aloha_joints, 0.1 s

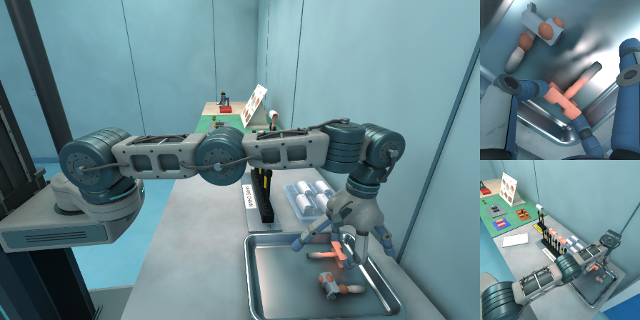R joints 43 -28 78 14 -18 91 -78, 704 -224 31, -6 1 -100, 14 99 0, 53, tips 0 -34 157, 108 0 151, 0 38 158, -109 0 148. Torso joints 535. Base. Camera 418 -592 435, 11 91 -40, 99 -12 0
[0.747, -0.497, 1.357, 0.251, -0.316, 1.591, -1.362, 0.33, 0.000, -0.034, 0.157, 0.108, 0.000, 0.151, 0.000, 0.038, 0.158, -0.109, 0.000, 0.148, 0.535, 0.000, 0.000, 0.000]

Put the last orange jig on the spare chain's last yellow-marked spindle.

[0.743, -0.493, 1.342, 0.265, -0.314, 1.592, -1.364, 0.23, 0.000, -0.019, 0.152, 0.104, 0.000, 0.153, 0.000, 0.014, 0.149, -0.105, 0.000, 0.151, 0.535, 0.000, 0.000, 0.000]
